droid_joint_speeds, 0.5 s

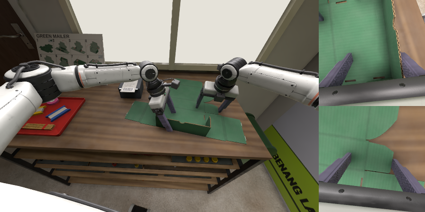R joints 90 21 -100 68 84 -70 49, 627 -128 16, 25 3 -97, 0 -100 -3, 104. L joints 84 32 -92 89 98 -66 -36, 501 47 17, 1 -38 -92, -100 0 -1, 100. Torso joints 267. Base. Camera 145 19 459, 69 17 -71, 24 -97 0

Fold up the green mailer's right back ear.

[0.06, -0.20, -0.08, -0.12, -0.08, -0.19, 0.06, 0.24, 0.00, 0.00, 0.00, 0.00, 0.00, 0.00, 0.00, 0.22, 0.000, 0.000, 0.000, 0.000]
